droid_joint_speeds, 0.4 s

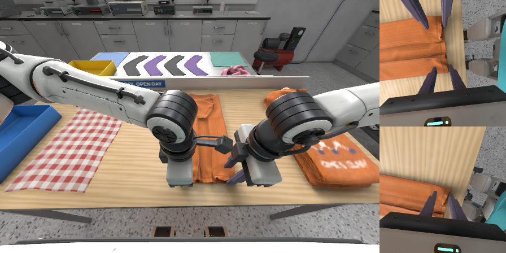R joints 114 45 -112 140 -86 67 2, 297 -125 36, 6 12 -99, -100 0 -6, 39. L joints 99 17 -95 125 92 -82 18, 295 11 37, 6 -5 -100, -100 -1 -6, 39. Torso joints 259. Base. Head 0 49. Camera 148 0 425, 66 0 -75, 0 -100 0

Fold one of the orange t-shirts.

[-0.11, -0.04, -0.08, 0.01, -0.19, -0.06, 0.09, 0.70, -0.09, -0.01, -0.09, 0.02, -0.15, 0.07, 0.04, 0.70, 0.000, 0.000, 0.000, 0.000, 0.00, 0.00]
